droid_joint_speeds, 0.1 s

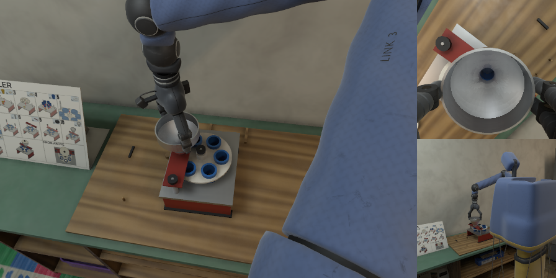R joints 111 28 -114 116 -70 10 149, 667 -81 268, 0 0 -100, 89 45 -1, 115, tips 0 -69 177, 15 69 179, -15 69 179. Torso joints 842. Camera 141 -215 907, 61 6 -79, 4 -100 -4

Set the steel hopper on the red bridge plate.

[-0.02, 0.00, -0.01, -0.01, 0.01, -0.03, -0.01, 0.34, 0.000, 0.000, 0.000, 0.000, 0.000, 0.000, 0.000, 0.000, 0.000, -0.001]
